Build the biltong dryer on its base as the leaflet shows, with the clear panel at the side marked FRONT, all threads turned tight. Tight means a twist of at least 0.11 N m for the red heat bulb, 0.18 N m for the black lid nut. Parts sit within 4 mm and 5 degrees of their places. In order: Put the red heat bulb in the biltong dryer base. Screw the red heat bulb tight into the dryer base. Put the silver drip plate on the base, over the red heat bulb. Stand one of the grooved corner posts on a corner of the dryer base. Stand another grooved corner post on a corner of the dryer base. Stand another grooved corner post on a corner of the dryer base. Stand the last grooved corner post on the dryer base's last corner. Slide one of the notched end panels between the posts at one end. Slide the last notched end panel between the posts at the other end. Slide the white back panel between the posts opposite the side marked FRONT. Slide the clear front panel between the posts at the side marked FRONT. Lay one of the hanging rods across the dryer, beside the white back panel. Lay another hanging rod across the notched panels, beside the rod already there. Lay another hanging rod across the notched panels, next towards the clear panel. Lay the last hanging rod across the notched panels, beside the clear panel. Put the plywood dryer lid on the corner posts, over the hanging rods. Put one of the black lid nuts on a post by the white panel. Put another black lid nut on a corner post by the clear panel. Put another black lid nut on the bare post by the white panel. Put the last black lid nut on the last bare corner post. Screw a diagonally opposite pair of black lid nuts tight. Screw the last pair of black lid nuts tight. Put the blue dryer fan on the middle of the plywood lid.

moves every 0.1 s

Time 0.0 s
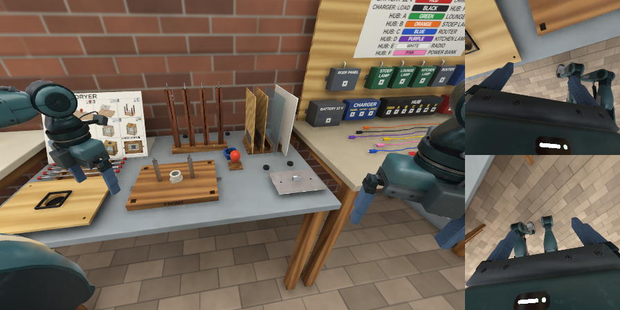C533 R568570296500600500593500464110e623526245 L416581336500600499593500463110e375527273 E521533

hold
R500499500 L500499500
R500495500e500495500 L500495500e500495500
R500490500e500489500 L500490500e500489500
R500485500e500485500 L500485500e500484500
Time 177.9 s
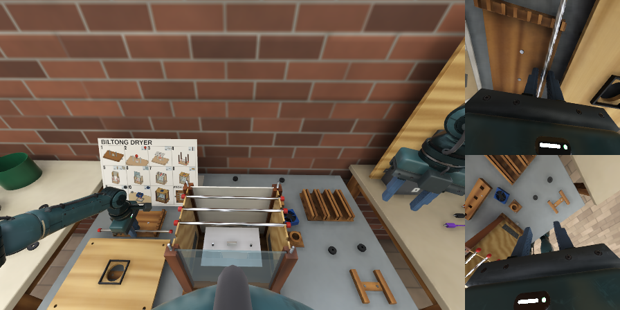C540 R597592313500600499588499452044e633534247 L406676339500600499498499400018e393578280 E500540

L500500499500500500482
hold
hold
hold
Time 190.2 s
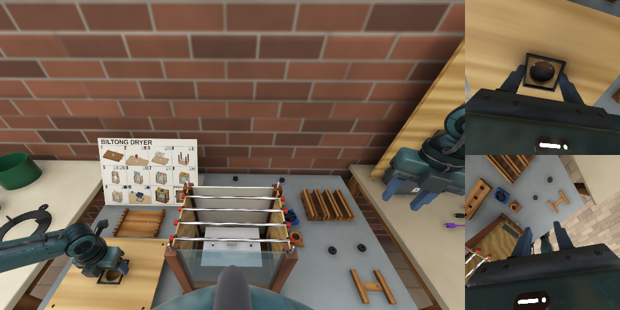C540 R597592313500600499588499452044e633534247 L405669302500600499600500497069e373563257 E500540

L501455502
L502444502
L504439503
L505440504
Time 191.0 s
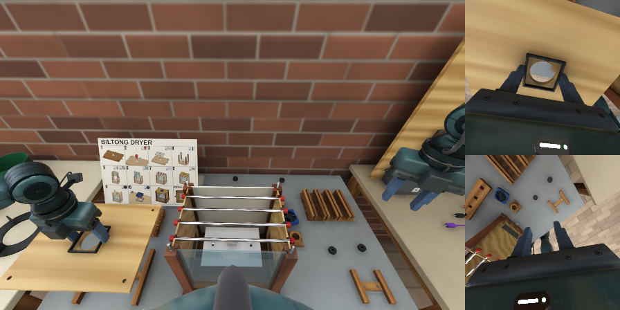C540 R597592313500600499588499452044e633534247 L409617306500600499600500497069e367547246 E500540

L506440505
L509442505
L517450505e502494515
L527461506e504496524
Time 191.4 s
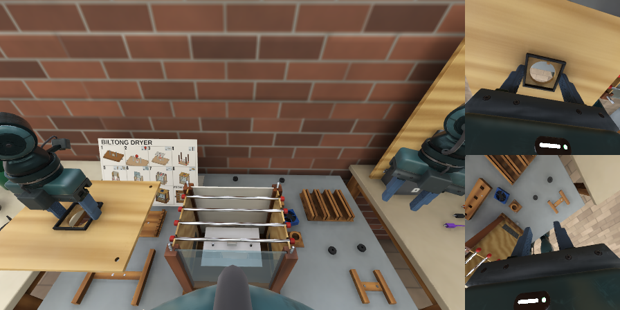C540 R597592313500600499588499452044e633534248 L415594308500600499600500497069e367544249 E500540

L540477506
L552490505
L558497505
L560499504
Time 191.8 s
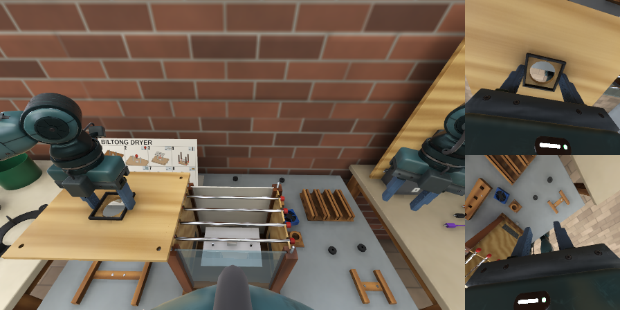C540 R597592313500600499588499452044e633534247 L437589310499600499600501497069e374546268 E500540

L561499504
L561499504e538504550
L560500505e542501546
L560499505e545500542
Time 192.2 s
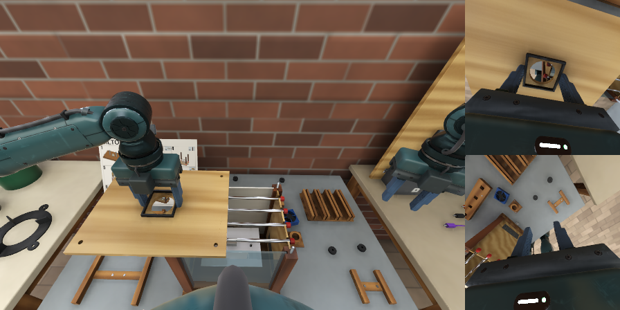C540 R597592313501600499588499452044e633534247 L461590312499600499600501497069e390548290 E500540

L560499504
L561499504
L559499504
L553499504
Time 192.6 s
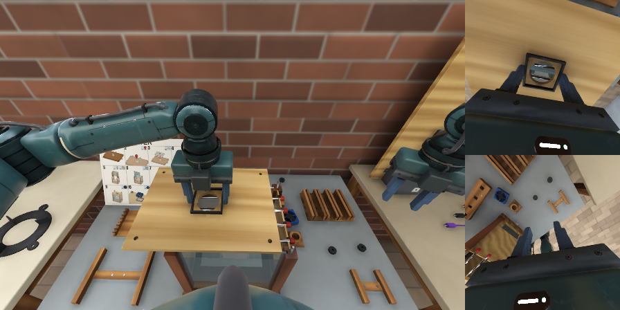C540 R597592313500600499588499452044e633534247 L487589313499600499600501497069e414548305 E500540

L542502503
L529505502501499499500
L515511501
L505514501
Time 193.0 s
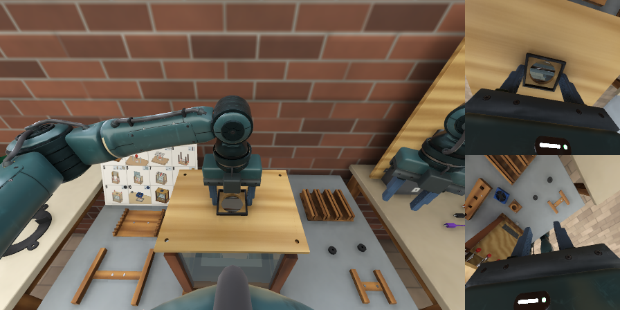C540 R597592313500600499588499452044e633534248 L501593314500600500600500498069e426549309 E500540

L500510501
hold
L500499500
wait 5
L499500500
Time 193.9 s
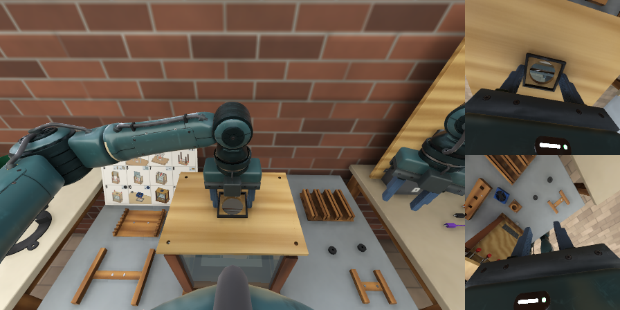C540 R597592313500600499588499452044e633534247 L501595314500600500600500498069e426551308 E500540

L499502500500501500500
L499504500
L499504500
L499504499
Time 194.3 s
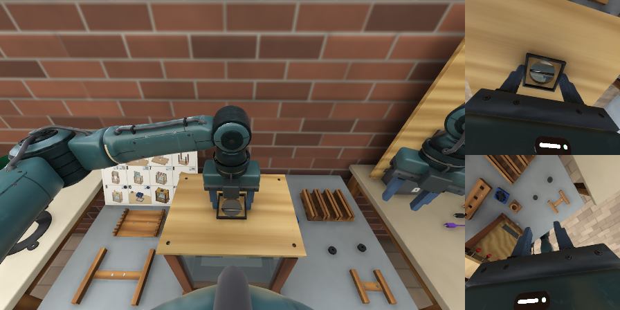C540 R597592313500600499588499452044e633534247 L500597315500600500600500497069e426552308 E500540

L500504499
L500504500
L500504500
L500504500
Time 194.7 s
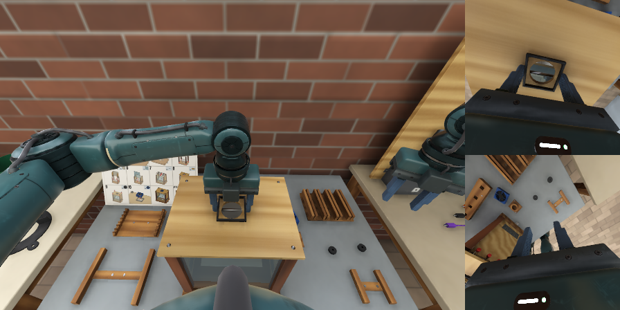C540 R597592313500600499588499452044e633534247 L500599314500600500600500497069e426553308 E500540

L500504500
L500504500
L500504500
L500504500
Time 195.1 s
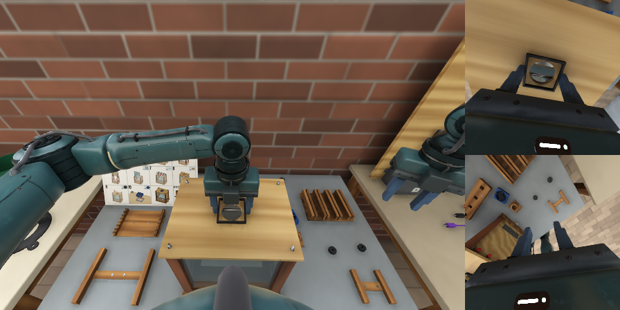C540 R597592313500600499588499452044e633534247 L500601314500600500600500497069e426554308 E500540

L500504500
L500503500
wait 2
L500499500
L500500500500500500513
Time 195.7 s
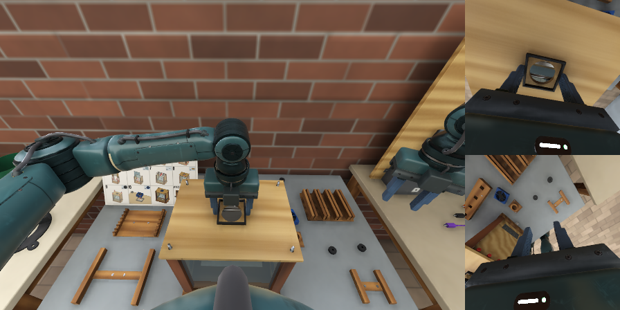C540 R597592313500600499588499452044e633534247 L500603314500600500600500497069e426555308 E500540

Le501495501
hold
hold
hold
hold
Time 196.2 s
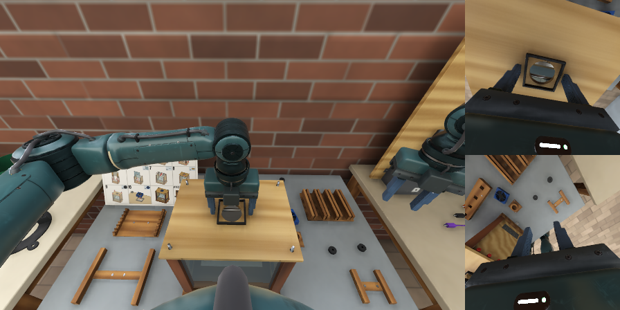C540 R597592313500600499588499452044e633534247 L500602314500600500600500497082e426553308 E500540

R499512502500496500496 L499487499
R497526504500491500500 L497474500
R495540506500487500500 L488471501500498500500
R494549508500484500500 L477476500500495500500
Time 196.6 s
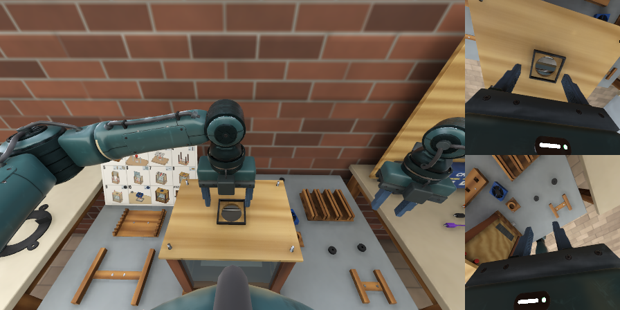C540 R596602315500600499593499463040e633535251 L498594315500600500600500498082e423550308 E500540

R493555508500482500500 L462486500500491500500
R494556508501483500500e494511522 L449495500500489500500
R494556507501486500500e493516523 L442500500499488500500
R494556507500488500500 L441501499499487501500
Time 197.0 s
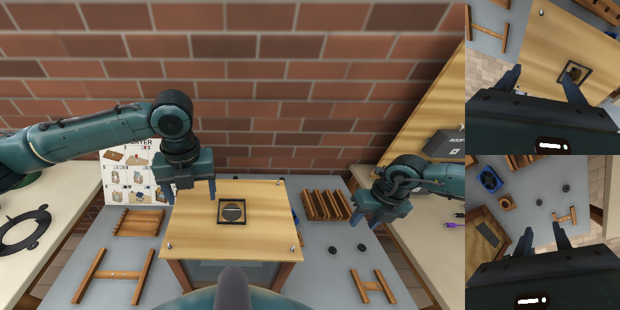C540 R593630318500600499599499488040e630539261 L474590315500600499599500516082e405548300 E500540

R495556507500490500500 L442501499500487501500
R496556506501493501500 L442501500500488500500
R496551504501496501500 L441501500499488500500
R497543503501498500500 L441500500499487501500e463494457
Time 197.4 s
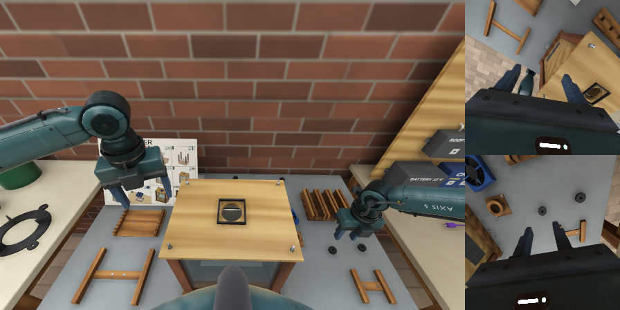C540 R591653320499600499600501498040e624547272 L448590315500600499594500535082e384548284 E500540

R498532503 L441501500500487501500e467490455
R499521502 L442501499500488500500
R500510501 L442500499500488500500
L443500500500488501500
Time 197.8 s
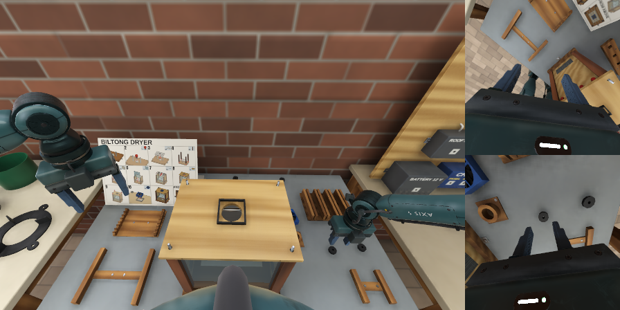C540 R591661321500600499600500498040e620552277 L423591315500600499586500552082e372545264 E500540

L447501500500488501500
L453501500500490500500
L465500500500493500500
R500500500 L477500500500495501500
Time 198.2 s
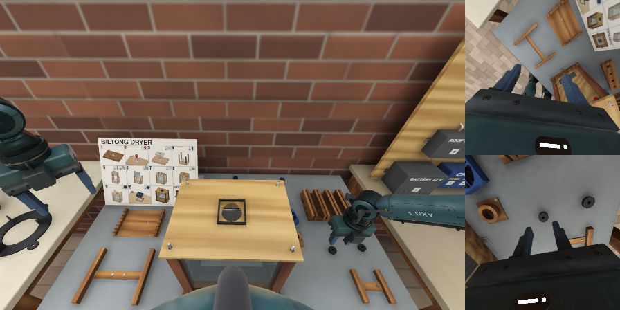C540 R591661321500600499600500498040e620552277 L406591315501600499578500562082e367543251 E500540

L489500500500497501500
hold
hold
hold
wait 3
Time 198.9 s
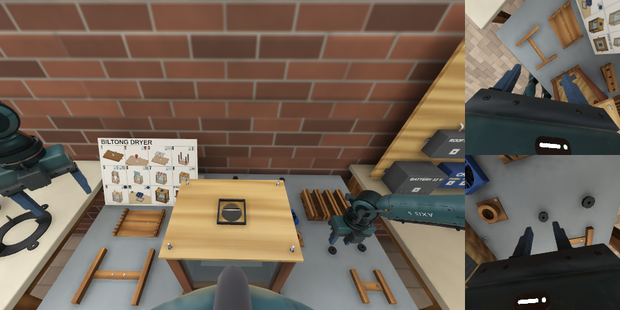C540 R591661321500600499600500498040e620552277 L403591315500600499577501564082e367543249 E500540

R501512500
R501525500
R501532500
R501532500500500500496
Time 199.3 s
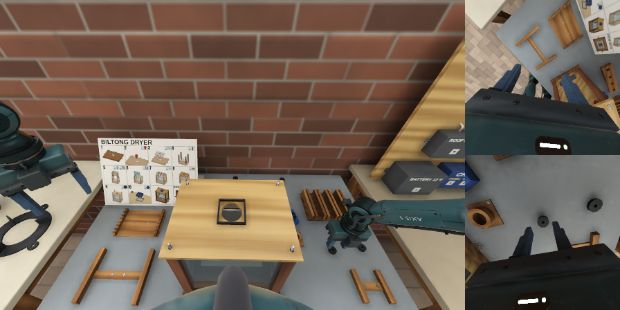C540 R591670321500600499600500498040e617558279 L403591315500600499577501564082e367543249 E500540

R500527500
R500520500
R500510500
R500503500
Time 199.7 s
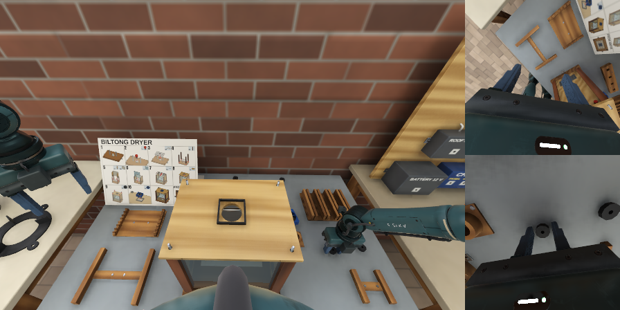C540 R591679320500600499600500498036e614563281 L403591315500600499577501564082e367543249 E500540

R500501501500500500480
R500500500
hold
hold
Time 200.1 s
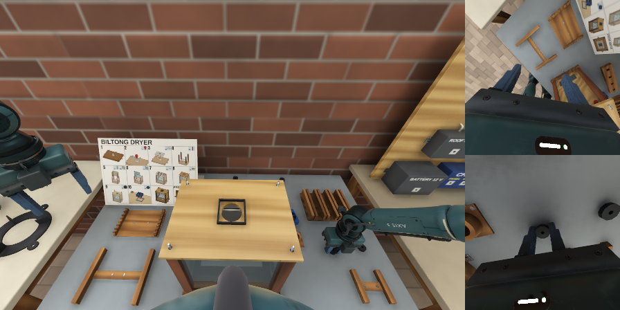C540 R591679321500600499600500498026e614563281 L403591315500600499577501564082e367543249 E500540

hold
hold
R500486500
R499470500500501500500e511478496
R497455501500505500500
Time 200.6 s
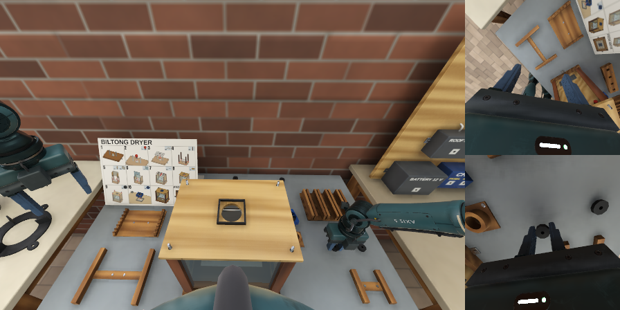C540 R591670321500600499600500497026e616559280 L403591315500600499577501564082e367543249 E500540

R494446502500509500500
R490441503499513500500
R487440503499516500500
R486439504499518500500
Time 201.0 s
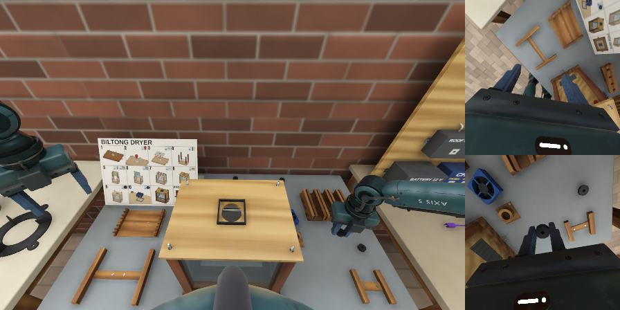C540 R586644322500600500597500476026e623547274 L403591315500600499577501564082e367543249 E500540

R486440504500518500500e507477491
R486440504500518500500e504477492
R486439504499518500500
R486440503499518500500
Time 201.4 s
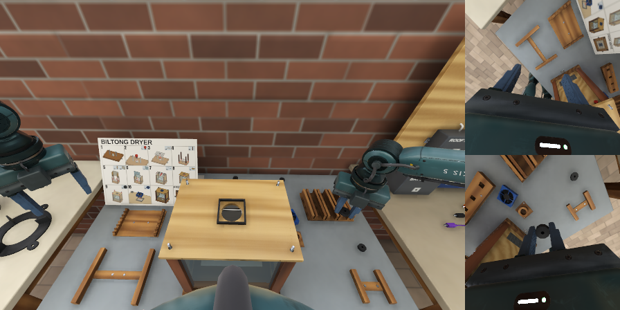C540 R580617324500600500587500451026e625537270 L403591315500600499577501564082e367543249 E500540

R485440504499518500500
R478444506499519500500
R468450509499521500500e486477518
R457465512499521500500
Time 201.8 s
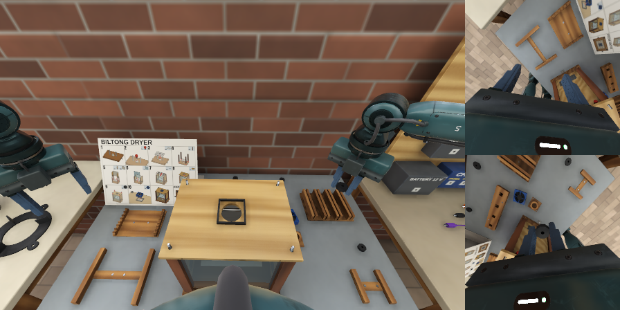C540 R569595328500600499568499427026e622529273 L403591315500600499577501564082e367543249 E500540

R448478515500520500500
R442490517500519500500
R443498516500518501500
R449501513501515501500e463493530
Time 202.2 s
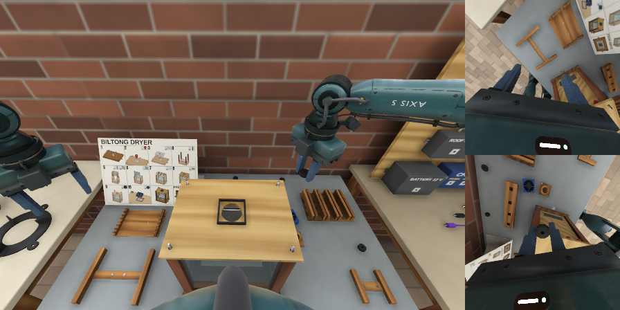C540 R548591334501600498548498412026e607524290 L403591315500600499577501564082e367543249 E500540

R460501511501512500500
R475505507501508500500
R487510504500504501500
R496508502
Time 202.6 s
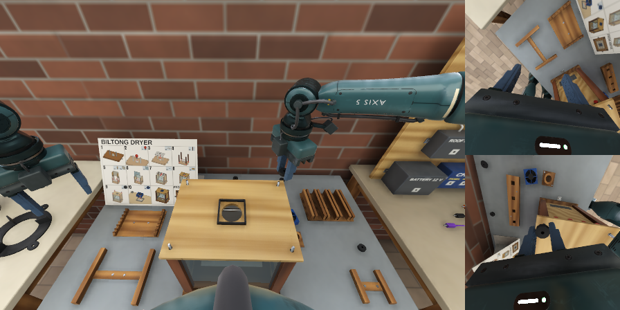C540 R535594337500600499536499407026e597523297 L403591315500600499577501564082e367543249 E500540

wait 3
R500500500
hold
hold
R499501500
R498503499
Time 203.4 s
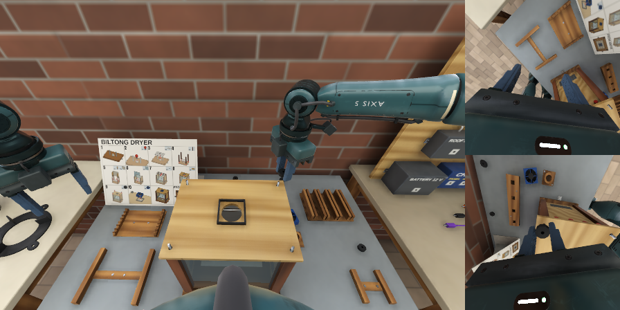C540 R535594337500600499537499407026e597524297 L403591315500600499577501564082e367543249 E500540

R498504498
R498505498
R498505499
R497504499
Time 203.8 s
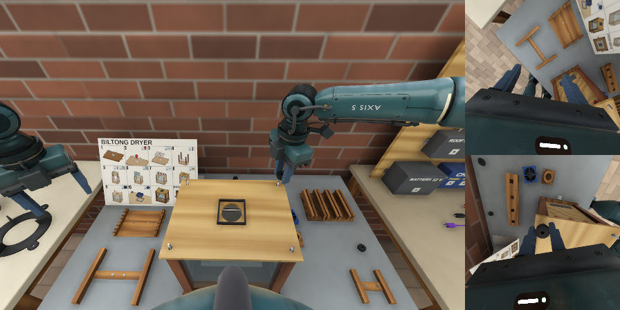C540 R534596336500600499537499407026e596524298 L403591315500600499577501564082e367543249 E500540

R497504499
R498505499
R499505499
R499505499
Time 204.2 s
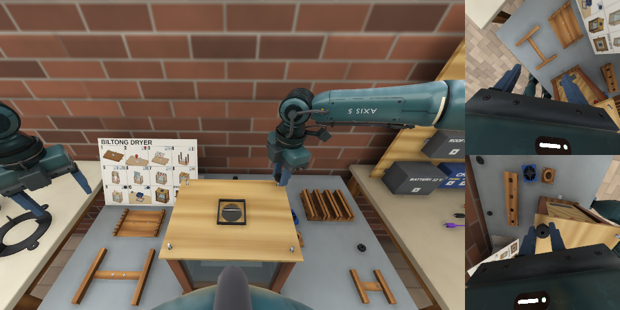C540 R533598336500600499537499407026e596525298 L403591315500600499577501564082e367543249 E500540

R499506500
R500506500
R500505500
R500505500
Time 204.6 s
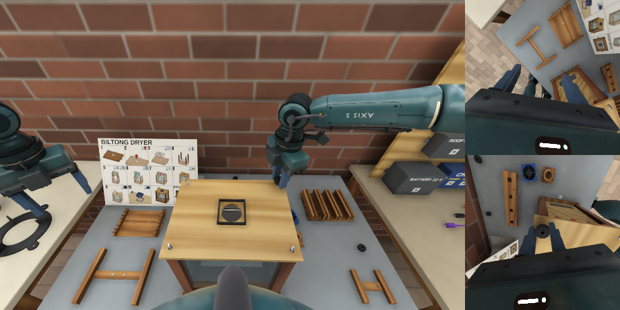C540 R533601336500600499537499407026e596526299 L403591315500600499577501564082e367543249 E500540

R500505500
R500505500
R500504500
R500500500
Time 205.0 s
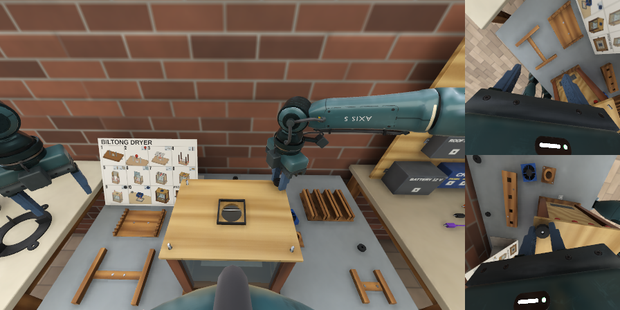C540 R533602336500600499537499407026e596527299 L403591315500600499577501564082e367543249 E500540

hold
hold
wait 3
R500500500500500500514
hold
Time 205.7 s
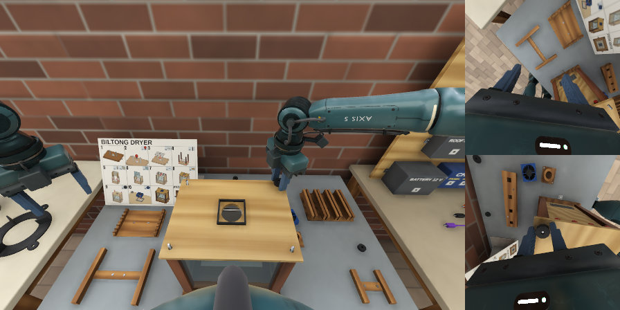C540 R533602336500600499537499407034e596527299 L403591315500600499577501564082e367543249 E500540

hold
hold
hold
hold
R500487500
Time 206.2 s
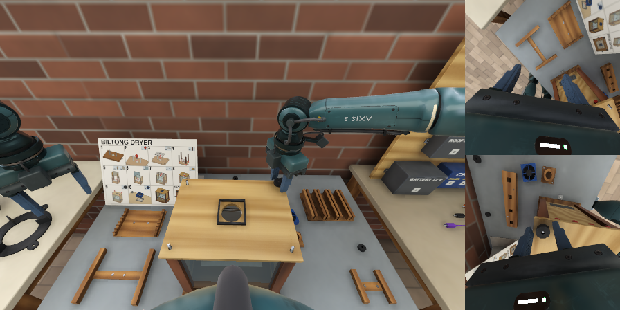C540 R533602336500600499537499407040e596527299 L403591315500600499577501564082e367543249 E500540

R501476500500501500500
R507478499500504500500
R515488498500507500500
R527505497500513500500
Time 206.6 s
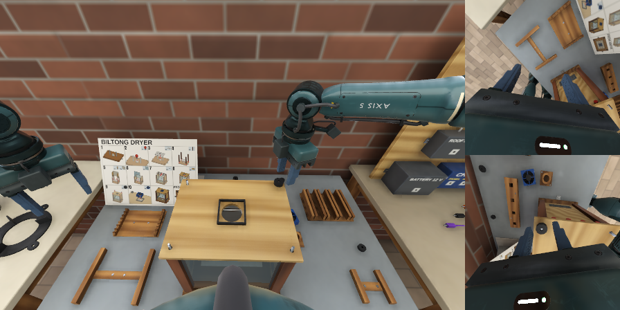C540 R537594335500600499529499404040e599524296 L403591315500600499577501564082e367543249 E500540

R538521495500520500500
R546530493500524500500
R550532493500526500500e530512476
R551534493500527500500
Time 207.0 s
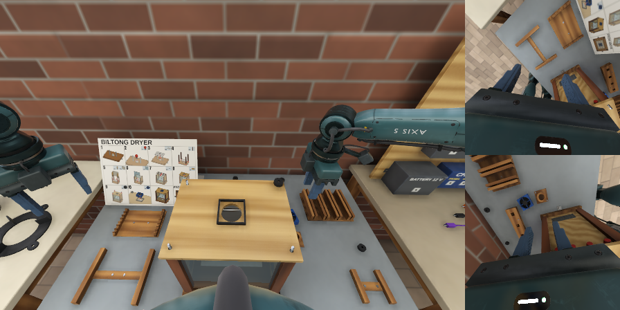C540 R558607332499600499492499400040e611529287 L403591315500600499577501564082e367543249 E500540

R551534493500527499500
R552534492500527499500
R551534492500526500500
R551535493500525500500
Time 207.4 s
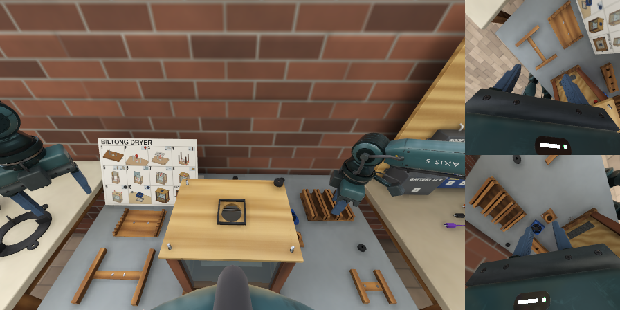C540 R580622329500600499453499412040e622536276 L403591315500600499577500564082e367543249 E500540

R550536493500523500500e513512480
R548538493500519500500e510511485
R546540494500515499500e505514490
R545543494500511499500
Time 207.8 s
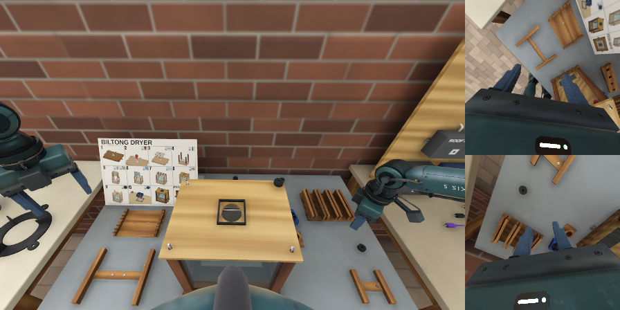C540 R601640326500600499431499427040e626542269 L403591315500600499577501564082e367543249 E500540

R542544494501507500500
R537543494501503500500
R531538496
R523529498
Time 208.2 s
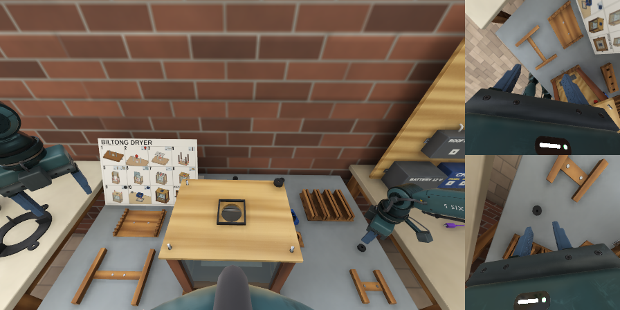C540 R616658323500600499428499430040e625550269 L403591315500600499577501564082e367543249 E500540

R516519498
R508509499
hold
R499500500
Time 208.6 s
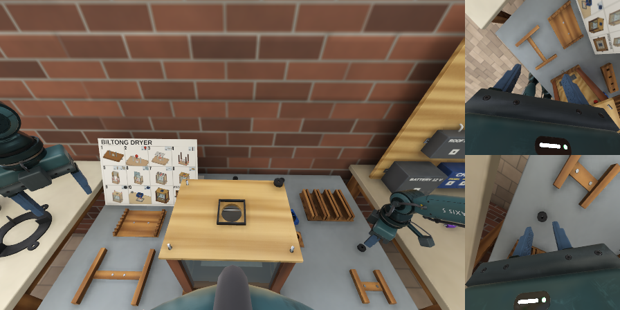C540 R619661323500600499428499430040e624553270 L403591315500600499577501564082e367543249 E500540

hold
hold
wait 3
R501512500
R501525500
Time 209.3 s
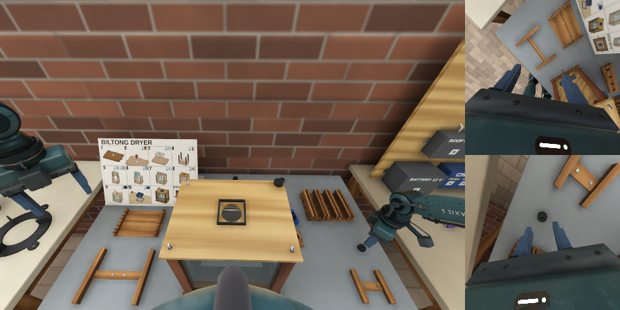C540 R619662323500600500428500430040e624554271 L403591315500600499577501564082e367543249 E500540

R501532499
R501533500500500500496
R500528500
R500519500
